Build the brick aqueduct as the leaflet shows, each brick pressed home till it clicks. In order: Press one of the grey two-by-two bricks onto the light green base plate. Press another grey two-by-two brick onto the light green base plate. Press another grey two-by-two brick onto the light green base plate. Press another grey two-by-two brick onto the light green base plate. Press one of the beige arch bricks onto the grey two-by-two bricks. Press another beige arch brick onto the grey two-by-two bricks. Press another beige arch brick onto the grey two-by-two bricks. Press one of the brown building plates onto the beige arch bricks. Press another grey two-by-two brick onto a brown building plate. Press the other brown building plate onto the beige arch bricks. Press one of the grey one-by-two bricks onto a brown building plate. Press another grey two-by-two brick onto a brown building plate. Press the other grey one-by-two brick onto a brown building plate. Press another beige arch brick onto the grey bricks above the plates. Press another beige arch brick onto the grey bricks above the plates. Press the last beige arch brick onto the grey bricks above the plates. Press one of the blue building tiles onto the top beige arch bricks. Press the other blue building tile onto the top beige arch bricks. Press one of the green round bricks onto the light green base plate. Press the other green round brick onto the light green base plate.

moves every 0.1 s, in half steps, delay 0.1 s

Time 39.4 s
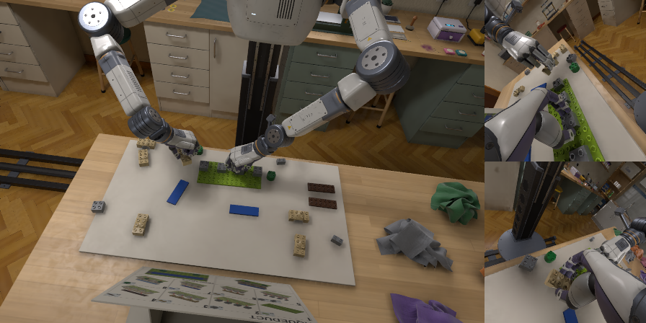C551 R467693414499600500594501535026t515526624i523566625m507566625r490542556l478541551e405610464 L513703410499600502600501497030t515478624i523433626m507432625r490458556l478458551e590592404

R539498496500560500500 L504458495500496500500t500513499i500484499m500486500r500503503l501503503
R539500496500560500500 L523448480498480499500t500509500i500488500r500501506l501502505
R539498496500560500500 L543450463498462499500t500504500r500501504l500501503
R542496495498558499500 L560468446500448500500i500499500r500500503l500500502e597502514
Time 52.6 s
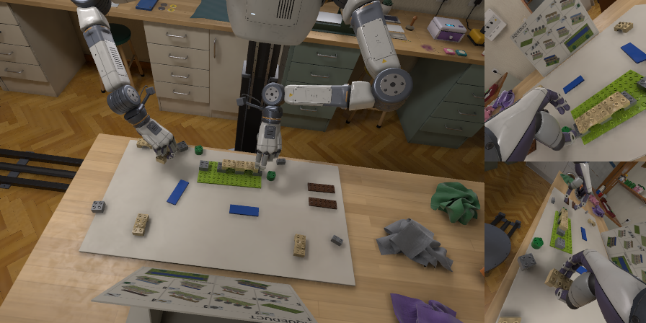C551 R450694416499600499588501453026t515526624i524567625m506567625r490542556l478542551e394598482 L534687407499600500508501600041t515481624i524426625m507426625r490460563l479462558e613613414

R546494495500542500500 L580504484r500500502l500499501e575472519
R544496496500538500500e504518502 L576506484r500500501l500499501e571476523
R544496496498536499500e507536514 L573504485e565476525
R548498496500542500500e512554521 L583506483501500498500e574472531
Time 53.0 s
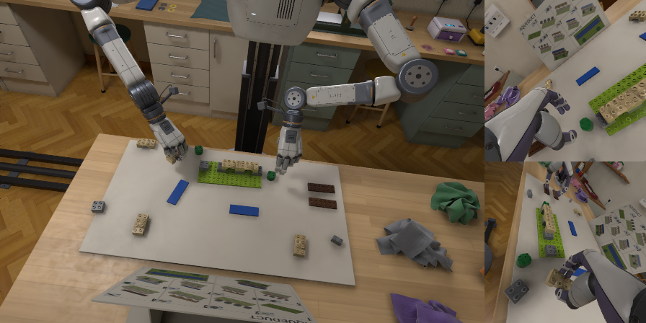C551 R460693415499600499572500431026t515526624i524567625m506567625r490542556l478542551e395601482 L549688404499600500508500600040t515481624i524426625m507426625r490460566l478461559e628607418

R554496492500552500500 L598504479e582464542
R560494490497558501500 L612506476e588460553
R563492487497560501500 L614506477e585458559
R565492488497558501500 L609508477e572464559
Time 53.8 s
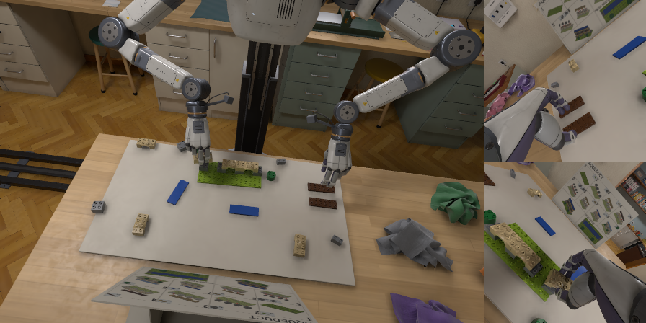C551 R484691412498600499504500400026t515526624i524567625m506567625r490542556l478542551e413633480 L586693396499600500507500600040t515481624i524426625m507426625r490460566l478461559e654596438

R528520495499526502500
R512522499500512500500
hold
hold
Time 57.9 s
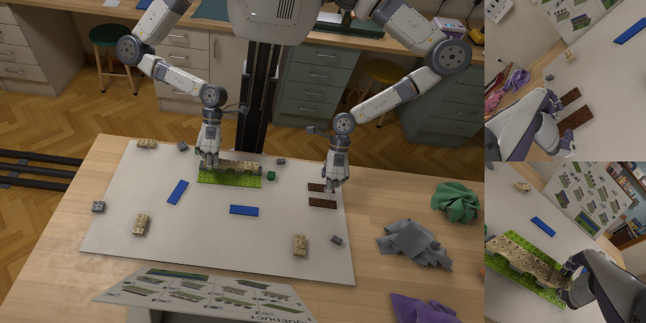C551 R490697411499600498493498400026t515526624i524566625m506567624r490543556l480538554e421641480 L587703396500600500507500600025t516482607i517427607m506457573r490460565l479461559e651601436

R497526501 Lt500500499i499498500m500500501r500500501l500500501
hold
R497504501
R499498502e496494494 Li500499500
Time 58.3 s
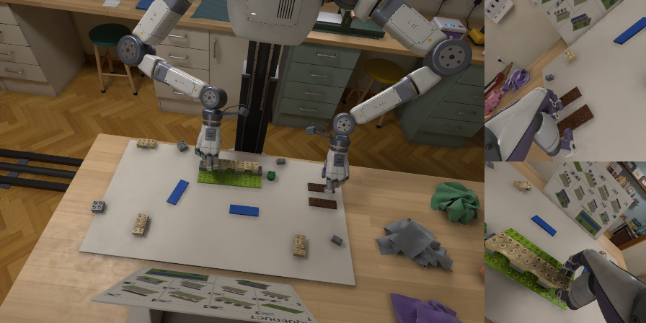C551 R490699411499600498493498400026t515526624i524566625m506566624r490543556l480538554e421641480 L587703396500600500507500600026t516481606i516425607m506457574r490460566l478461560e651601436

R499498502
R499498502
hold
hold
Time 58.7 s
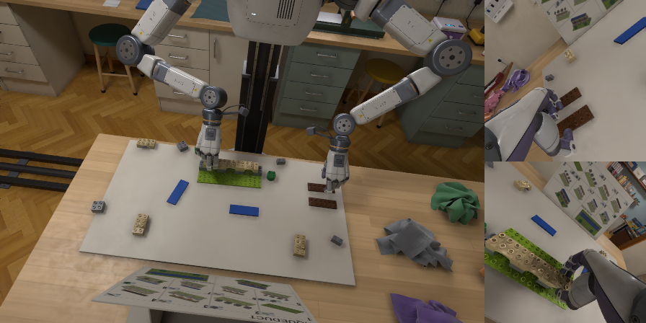C551 R490698411498600499493499400026t515526624i524566625m506567624r490543556l480538554e420640479 L587703395500600500507500600026t516481606i516425607m506457574r490460566l478461560e651601436

hold
L500500500
Rt501515496i499492498m500493498l499500500 L500508500
R500496500t501500500i500500501m500499500l500500501 L499524502
Rt500498500i500502500m500502500l501500500 L500534500
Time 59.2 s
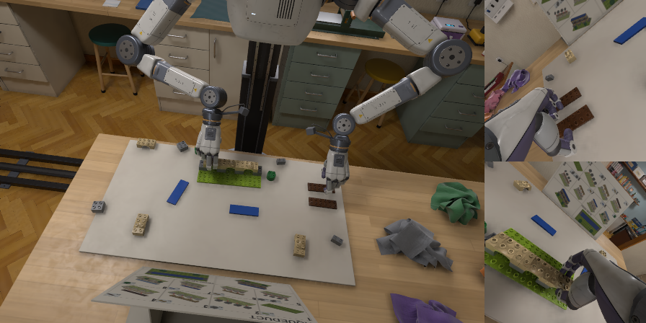C551 R490698411499600499493499400027t515525624i524567625m506567625r490543556l479538554e420640479 L587704396500600500507500600026t516481606i516425607m506457574r490460566l478461560e650602435

R501496498t500496500i500504500m500504500l501500500 L500536500
R500488500t500491500i500511500m500511500r500499502l500500501 L500526500
R500472500t500485500i500514500m500514500r500496504l500500503 L499518502
R485456493t500490500i500510500m500510500r500499505 L500508500
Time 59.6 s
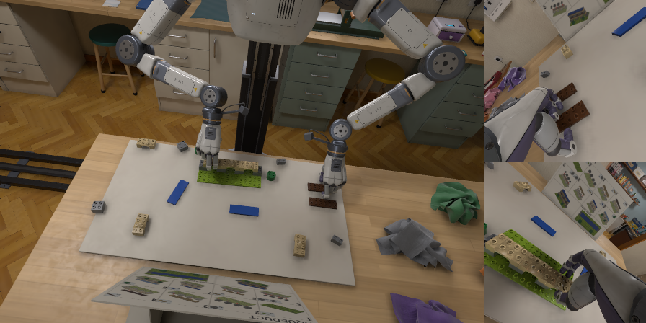C551 R490696411499600499493499400042t515518624i524575626m506575625r490542557l479538555e420640479 L587711396500600500507500600026t516481606i516425607m506457574r490460566l478461560e648606435

R461448480t500496500r500499503 L500504500
R434460466500498500500r500501505l500500501
R414482456500496500500t500501500l500500501 Li500500501
R403500451l500500501
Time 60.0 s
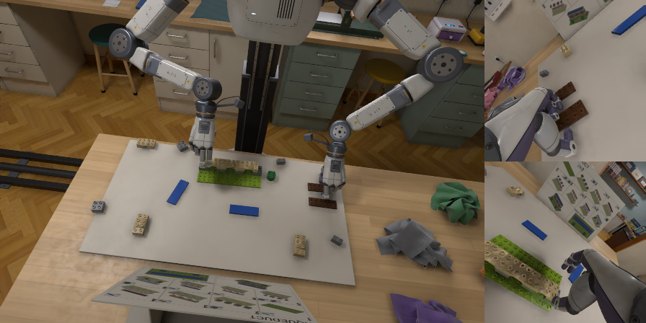C551 R483688408499600499493499400056t515511624i524582626m506582625r490541561l479538557e415634479 L587711396500600500507500600026t516481606i516425607m506457574r490460566l478461560e648606435

R400504450500496500500r500500502l500501501
R402506451501496498500e461446504 Li500499501
R402506451501496498500r500499501l500501501
R402506451r500499501
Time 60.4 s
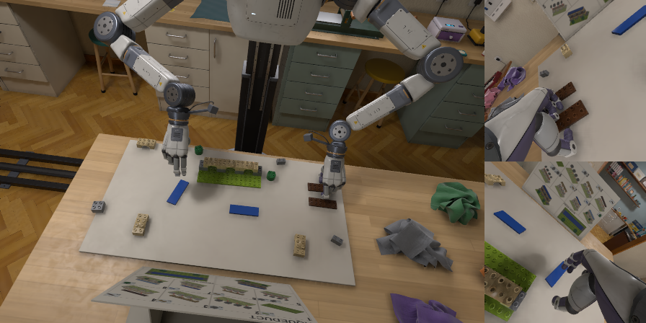C551 R463688398499600499496499400056t515511624i524582626m506582625r490541565l479539558e406624480 L587711396500600500507500600026t516481606i516425607m506457574r490460566l478461560e648606435

R400506450500496500500
R402506451
R402506451500496500500
R402506451
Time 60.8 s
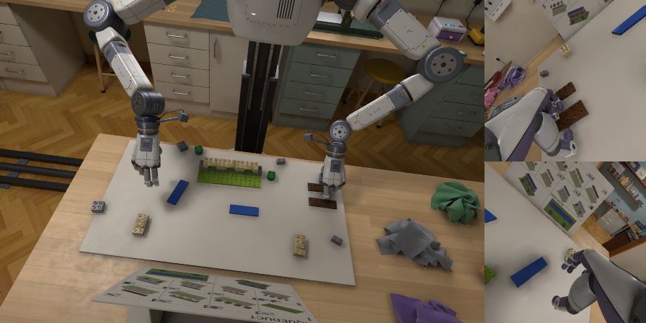C551 R443690388499600500499500400056t515511624i524582626m506582625r490540566l478539559e402616480 L587711396500600500507500600026t516481606i516425607m506457574r490460566l478461560e648606435

R400506450500496500500 Li499498501
R402508451
R402506451500496500500
R407508453
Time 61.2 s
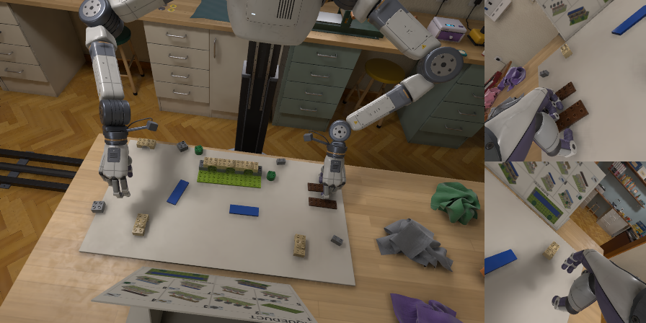C551 R421691377500600500502500400056t515511624i524582626m506582625r490540566l478539559e401612475 L587711396500600500507500600026t516481606i516425607m506457574r490460566l478461560e648606435

R409508454500496500500
R429516463
R454524477
R479524488 Li499498502
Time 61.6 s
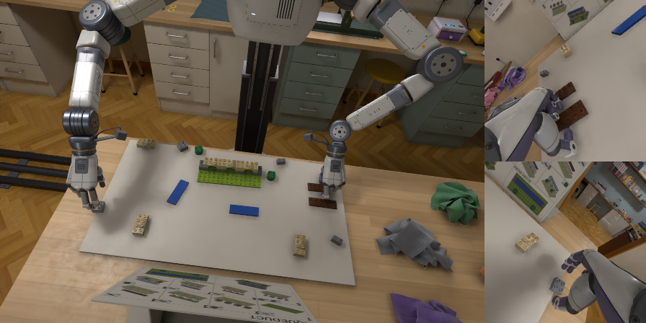C551 R406693369500600500504500400056t515511624i524582626m506582625r490540566l478539559e404613469 L587711396500600500507500600026t516481606i516425607m506457574r490460566l478461560e648606435

R491514496
R498504499
hold
hold
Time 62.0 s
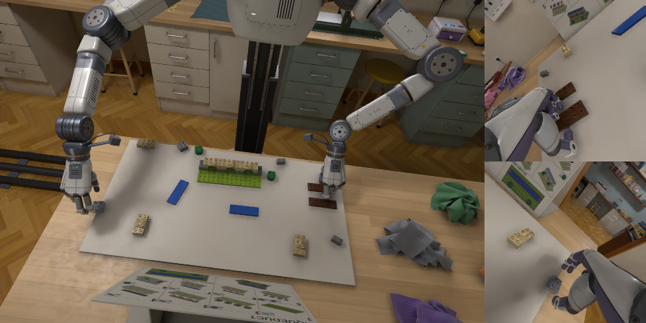C551 R403696368500600500504500400056t515511624i524582626m506582625r490540566l478539559e406615467 L587711396500600500507500600026t516481606i516425608m506457574r490460566l478461560e648606435

Lt501494500i501505501
Li500501500
Lt500498500i500504499m500500498r500500498l501500499
Lt500499499i501504498m500500497r500500497l501500497
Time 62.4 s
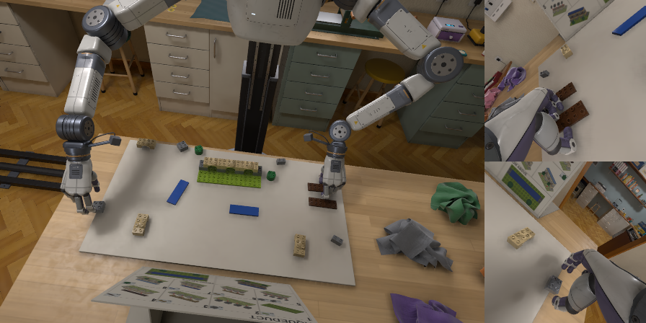C551 R403696368500600500504500400056t515511624i524582626m506582625r490540566l478539559e406615467 L587711395500600499507501600021t517477606i516427608m506457574r490460566l478461560e648606435

Lm500500497r500500497
Lt500498499i500503499m500500497r500500497l500500497
Lt500498500i500503500m500500497r500500497
Lt500498500m500500497r500500497l500500498
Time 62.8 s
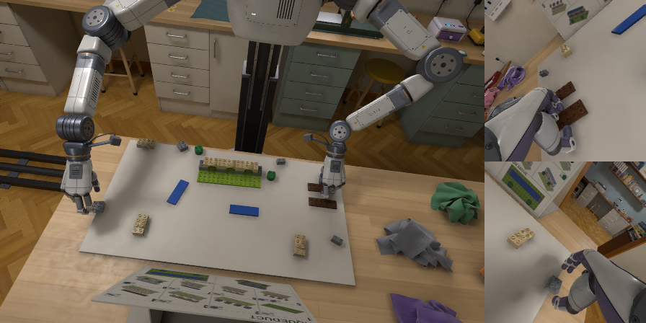C551 R403696368500600500504500400056t515511624i524582626m506582625r490540566l478539559e406615467 L587711396500600500507500600018t517476605i517430606m506456571r490460563l479461557e648606435

Lt500498500i500503500m500500497r500500497l501499498
L500492500t500497500m500500497l501499498
L500486500t501497500m500500497r500499498l500499498
L500480500i500503500m500499498e505484498
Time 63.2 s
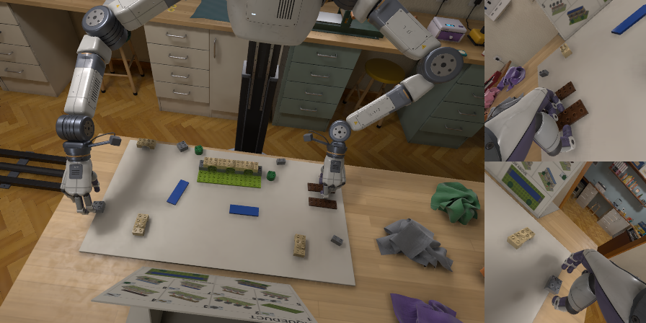C551 R403696368500600500504500400056t515511624i524582626m506582625r490540566l478539559e406615467 L587711396500600500507500600016t516475606i517432607m506456567r490460559l479460554e648606435

L500478500t501496499l500499499
L501472498i500504500r499499499
L500468500i501504499
L501476498r500499499
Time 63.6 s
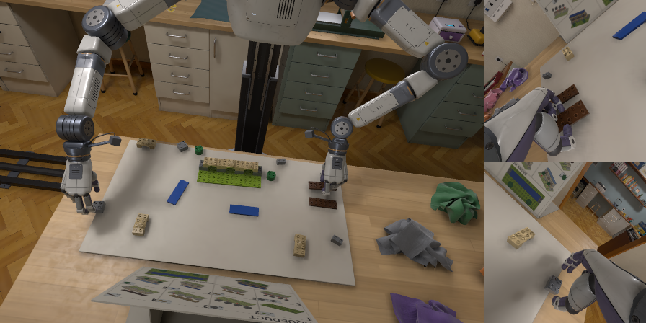C551 R403696368500600500504500400056t515511624i524582626m506582625r490540566l478539559e406615467 L587706396500600500507500600016t517474606i517432608m506455565r490459558l479459552e650603435

hold
hold
hold
L490486502
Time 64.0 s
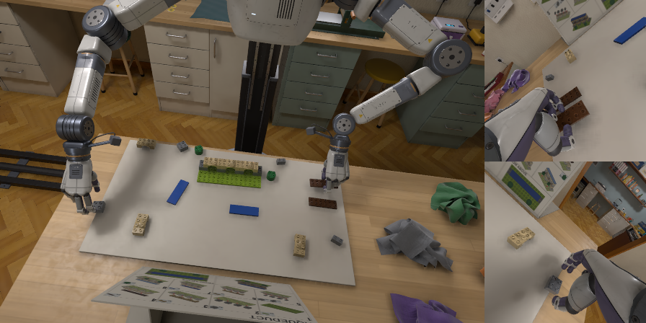C551 R403696368500600500504500400056t515511624i524582626m506582625r490540566l478539559e406615467 L587703396500600500507500600016t517475607i518432608m506455565r490458557l479459552e651601436

L475474506
L444472512e479500475
L417480517502500501500e456514458
L399484520504500502500e439526450
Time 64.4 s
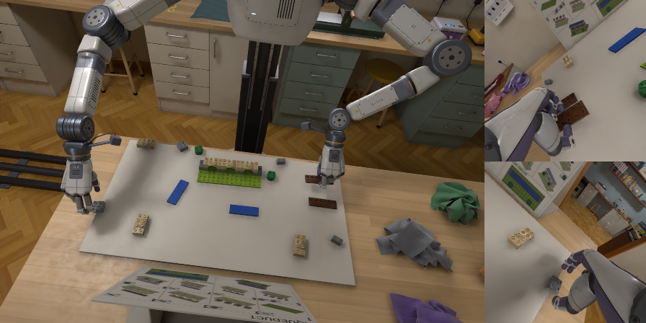C551 R403696368500600500504500400056t515511624i524582626m506582625r490540566l478539559e406615467 L580699397500600500507500600016t517475607i518432608m506455565r490458557l479459552e650601434

L392486521e431532449
Re496494498 L391486523502500501500e423532452
L390486524502500501500e418534454
L390488524504500502500e414532458
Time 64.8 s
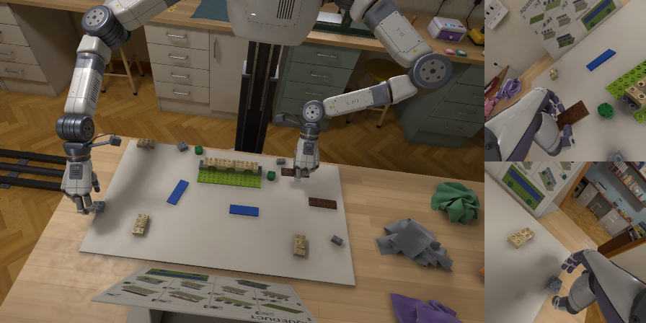C551 R403696368500600500504500400056t515511624i524582626m506582625r490540566l478539559e406615467 L558696402499600502507498600016t517475607i518432608m506455565r490458557l479459552e636607424

L391488523e407530462
L392488521501498503500e406530470
L391488523501498503500e403530476
L395490522e403528482
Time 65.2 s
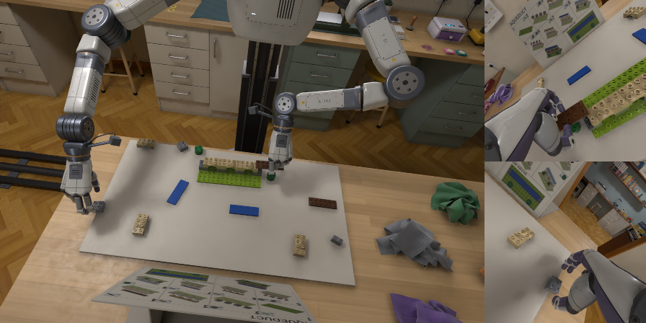C551 R403696368500600500504500400056t515511624i524582626m506582625r490540566l478539559e405614467 L536694406498600504506497600016t517475607i518432608m506455565r490458557l479459552e618613416

L404494522502500501500e411524488
L432506515
L461518509502500501500
L486516502
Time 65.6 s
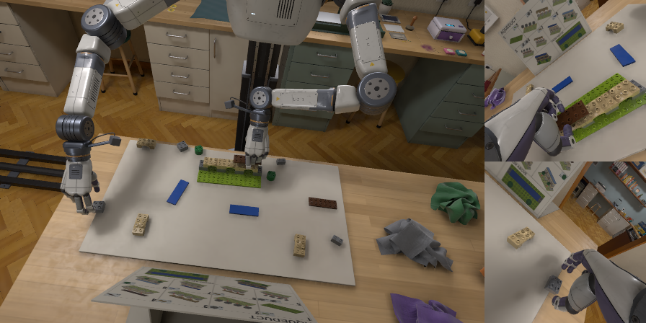C551 R403696368500600500504500400056t515511624i524582626m506582625r490540566l478539559e405614467 L519693410497600505506496600016t517475607i518432608m506455565r490458557l479459552e600618414

hold
hold
L500500500
hold
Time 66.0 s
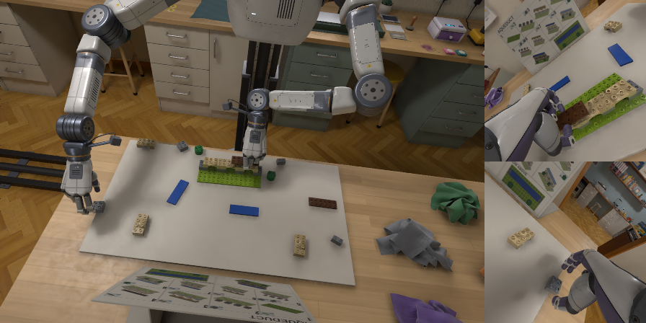C551 R403696368500600500504500400056t515511624i524582626m506582625r490540566l478539559e405614467 L518695410497600505506495600016t517475607i518432608m506455565r490458557l479459552e598620414

Lt500496499l501501500
hold
hold
Li500504498l501500501
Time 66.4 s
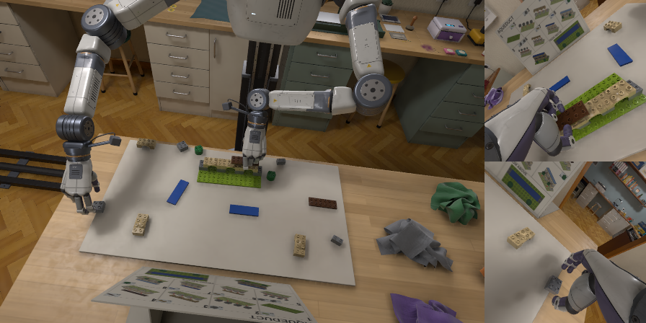C551 R403696368500600500504500400056t515511624i524582626m506582625r490540566l478539559e405614467 L518695410497600505506495600016t517475607i518432608m506455565r490458557l479459552e598620414

hold
hold
hold
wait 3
L501508498504500502500
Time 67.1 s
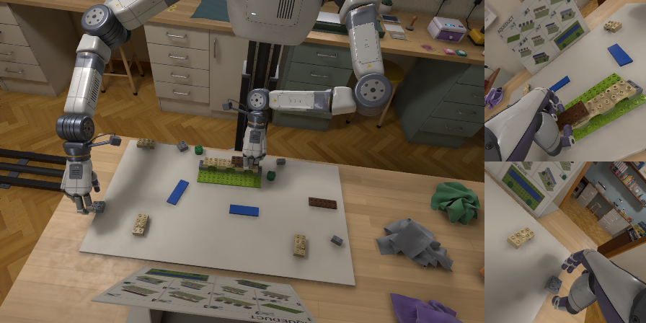C551 R403696368500600500504500400056t515511624i524582626m506582625r490540566l478539559e405614467 L518695410497600505506495600016t517475607i517432607m506455565r490458557l479459553e598620414

L501516498505502502500
L502516496
L501512498502500501500
L499508502
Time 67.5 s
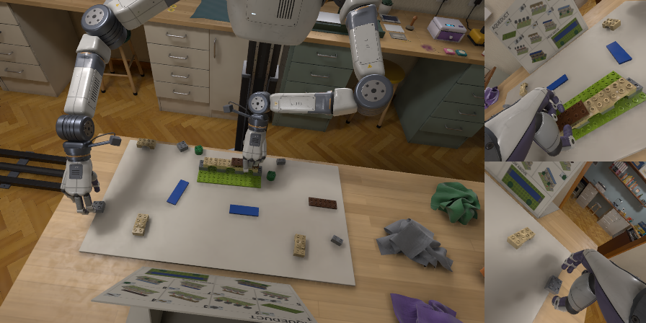C551 R403696368500600500504500400056t515511624i524582626m506582625r490540566l478539559e405614467 L518698410496600508507493599016t517475607i517432607m506455565r490458557l479459553e599621415

L499506506
L498504505
L497502501
L499502497
L500502496
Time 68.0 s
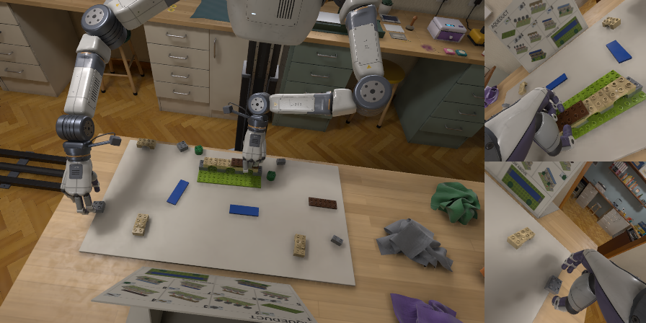C551 R403696368500600500504500400056t515511624i524582626m506582625r490540566l478539559e405614467 L518698410496600508507492599016t517475607i517432607m506455565r490458557l479459553e599621415

L503502497
hold
L503502499
L500502500
hold
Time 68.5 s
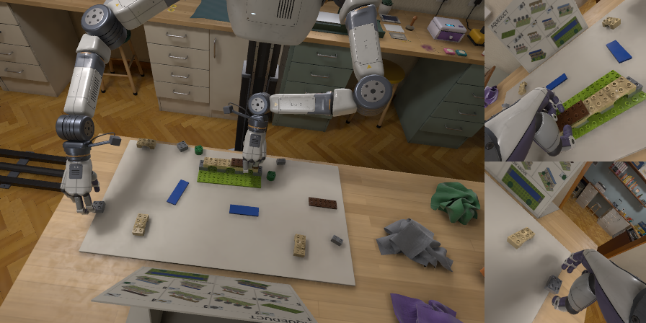C551 R403696368500600500504500400056t515511624i524582626m506582625r490540566l478539559e405614467 L518698410496600508507493599016t517475607i517432607m506455565r490458557l479459553e599621415

hold
L500500500t500498499i500502499
Lt500501500i500501500
Lt500502500i500498500
L500498500t499505501i499495500
L499496502491500496500t499504500
L498490504484500491500m500501503r500501502l500501502e476498495
L497484503488500492500m500501506l500500503e479494493
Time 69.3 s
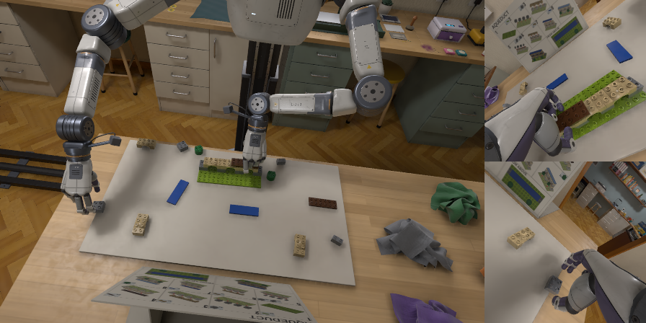C551 R403696368500600500504500400056t515511624i524582626m506582625r490540566l478539559e405614467 L518698410498600504506496600023t516479607i517428607m506455565r490458558l479459553e597622415

L498478499m500501507r500501506l500501503e493488492
L501484498m500500506l500500503
L503492499r500501504l500500503
Ll500500502
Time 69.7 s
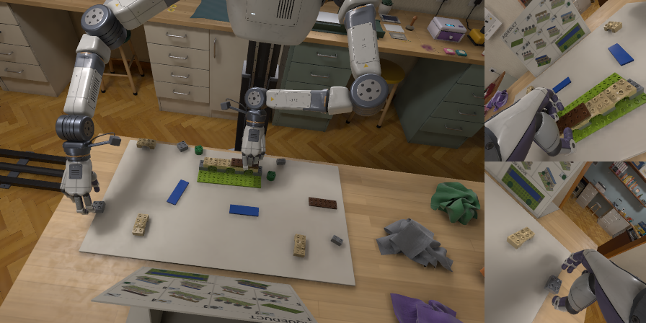C551 R403696368500600500504500400056t515511624i524582626m506582625r490540566l478539559e405614467 L518695410500600500506500600023t516480607i517427607m506457572r491460563l479460556e596620414

Lm500500501r500500502l500500502
Ll500501501
Lt501488500i501511501l500501501
L500502500t501496499i500502500
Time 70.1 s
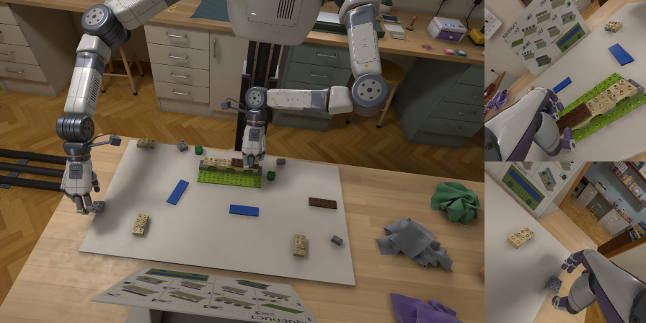C551 R403696368500600500504500400056t515511624i524582626m506582625r490540566l478539559e405614467 L518694410500600501506499600019t516477607i517430608m506457574r491460566l479461559e596620414

Lt501493498i501506498m500500498r499500498l500500498
Lt501495500i501505500m500500501r499500500l501500500
Li500504501m500500501r500500501l500500501
Lt500500501i500504501
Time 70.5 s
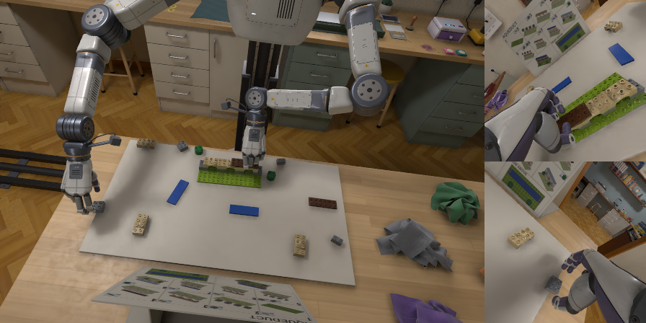C551 R403696368500600500504500400056t515511624i524582626m506582625r490540566l478539559e405614467 L518695410500600501506499600007t517469606i518436608m506457574r490460566l479461559e596620414

Lt500499500
hold
Lt501497498i501505498m500500499r500500499l501500499
Lt501492496i502509496m500500497r500500497l501500497
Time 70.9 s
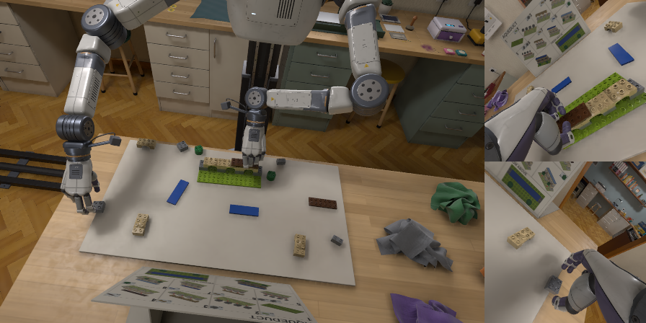C551 R403696368500600500504500400056t515511624i524582626m506582625r490540566l478539559e405614467 L518695410500600501506499600005t517468606i518438608m506457574r490460566l478461560e596620414

Lt500500499i500501500m500499500r499500500l501500500
L500504500t499502502i499496502m500500501r500500501l500500501
Lm500500502
hold
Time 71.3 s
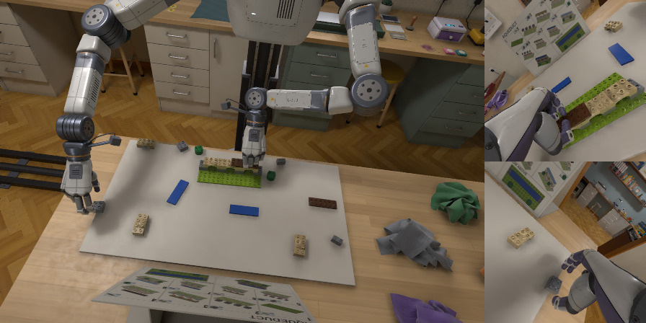C551 R403696368500600500504500400056t515511624i524582626m506582625r490540566l478539559e405614467 L518695410500600501506499600003t518466606i518440608m506457574r490460566l479461559e596620414

hold
L500506500
L500514500
L499524502
L499532502
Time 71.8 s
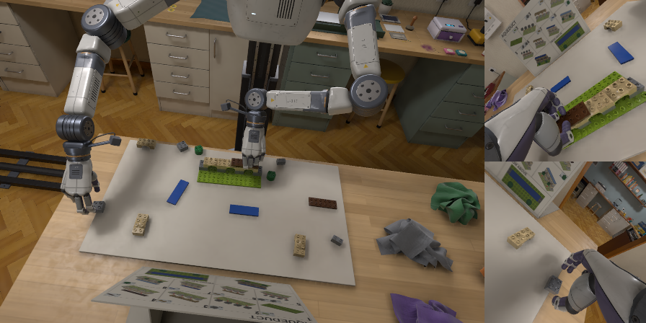C551 R403696368500600500504500400056t515511624i524582626m506582625r490540566l478539559e405614466 L518697410500600500506500600004t517467606i518439608m506457574r490460566l479461560e596621415

L500538504
L500544504t501502502
L500542504t501502503i500499502
L500544504t501500503i500501502m500500499r500500499l500500499
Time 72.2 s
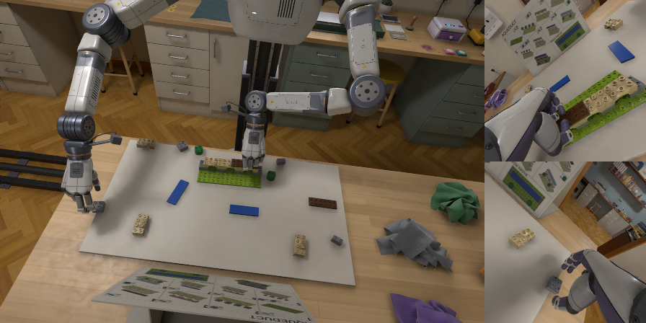C551 R403695368500600500504500400056t515511624i524582626m506582625r490540566l478539559e406614466 L518698410499600499506501600003t517465603i518438605m506457574r490460566l479461560e596623416

L500544504t501497502i500504501m500500497r500500497l500500497e490514507
L498546504t501495501i501507500l501500497
Lt501493501i501510500m500500497r500500497
L498538504m500500497r500500497l501499497
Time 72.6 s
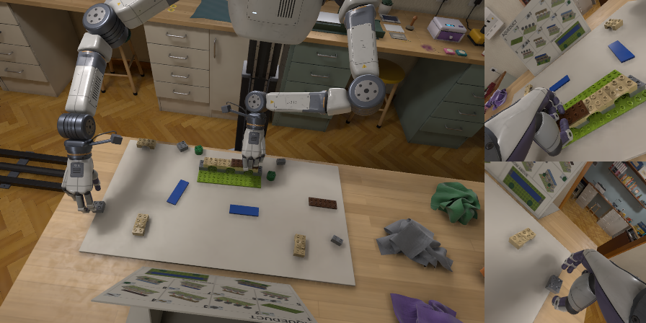C551 R403695369500600500504500400056t515511624i524582626m506582625r490540566l478539559e406614466 L518699410499600499506501600002t517463600i518437603m506457572r490460563l479461557e595623415

R496504494500500500500 L498510505m500500497
L498482508t501499504i500505502m500500497r500500497l500500498
L498478508t500501502m500500497r500500497l500500498
R499498502 L499482502t500504502i500500501m500500497l500500498
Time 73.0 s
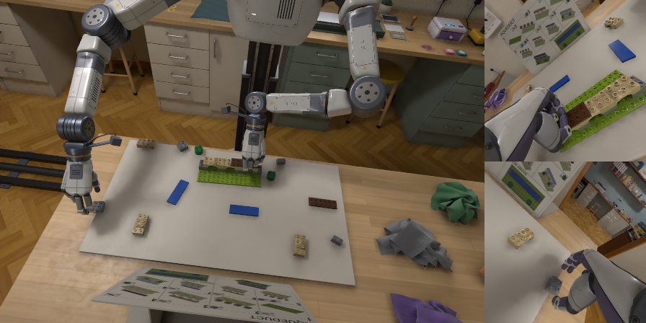C551 R403696368500600500504500400056t515511624i524582626m506582625r490540566l478539559e405615467 L518697410500600501506499600000t518458603i519445604m506457568r491460560l479460554e596622415

Lt499509504i499494504m500500506r500500505l500501504
Lr499500505l500501505
hold
Lm500500502r500500502l500500502
